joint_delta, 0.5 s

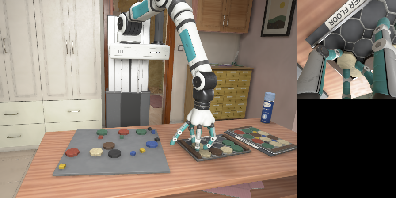R joints -25 67 80 0 32 12, 593 254 28, -1 0 -100, 98 22 -1, 42, tips 0 -29 147, 98 -32 141, 17 24 147, -17 23 147, -96 -31 141. Torso joints 861. Base. Camera 1347 -52 412, -96 13 -26, 13 99 4

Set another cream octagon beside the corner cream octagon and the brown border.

R500507495500498500501t500499500i501500500m500501500r499500500l500500500 B500500500
